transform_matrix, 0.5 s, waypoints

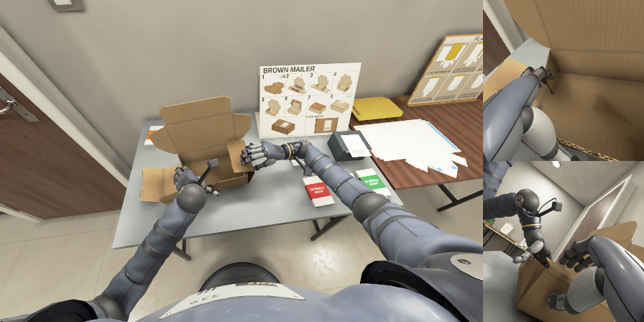R 494 -76 84, -12 86 -50, -7 50 86, 50, tips 15 15 125, 21 79 125, 4 81 125, -12 81 122, -28 82 109. L 471 103 39, 32 -29 -90, -70 -71 -2, 96, tips 16 37 105, 21 -130 107, 4 -131 108, -12 -131 104, -31 -125 83. Base. Head -6 54. Camera 122 -8 628, 59 -6 -81, -11 -99 0
right matrix: -0.990 -0.073 -0.118 0.494 -0.139 0.499 0.855 -0.076 -0.003 0.863 -0.504 0.084; gripper: 0.050; thumb: 0.015 0.015 0.125; index: 0.021 0.079 0.125; middle: 0.004 0.081 0.125; ring: -0.012 0.081 0.122; little: -0.028 0.082 0.109
left matrix: 0.637 -0.701 0.319 0.471 -0.637 -0.713 -0.295 0.103 0.434 -0.015 -0.901 0.039; gripper: 0.096; thumb: 0.016 0.037 0.105; index: 0.021 -0.130 0.107; middle: 0.004 -0.131 0.108; ring: -0.012 -0.131 0.104; little: -0.031 -0.125 0.083
base: 0.000 0.000 0.000
head: -0.106 0.941

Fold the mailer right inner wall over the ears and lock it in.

right matrix: -0.990 -0.072 -0.119 0.495 -0.139 0.500 0.855 -0.078 -0.002 0.863 -0.505 0.079; gripper: 0.059; thumb: 0.014 0.009 0.124; index: 0.021 0.082 0.125; middle: 0.004 0.082 0.126; ring: -0.012 0.083 0.122; little: -0.027 0.085 0.109
left matrix: 0.639 -0.703 0.312 0.471 -0.633 -0.711 -0.306 0.103 0.437 -0.003 -0.899 0.036; thumb: 0.016 0.038 0.103; index: 0.005 -0.133 0.101; middle: 0.015 -0.114 0.114; ring: -0.013 -0.131 0.104; little: -0.030 -0.125 0.083
head: -0.103 0.940
